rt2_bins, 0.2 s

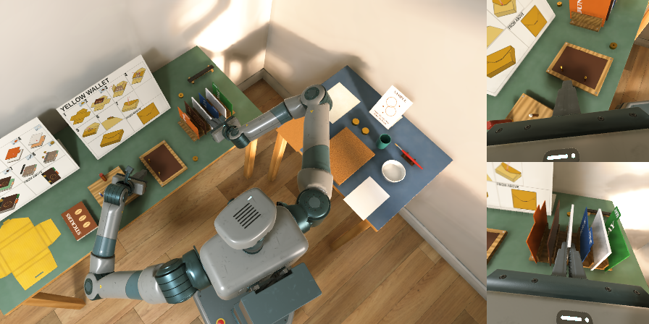R 698 -162 84, 80 16 -58, 19 -98 0, 5. L 600 206 81, 47 -45 -76, -69 -72 0, 0. Base. Camera -106 152 1628, 33 -21 -92, -48 -88 3

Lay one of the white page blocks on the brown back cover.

0 128 128 152 128 128 128 255 128 128 128 128 128 128 255 128 128 128
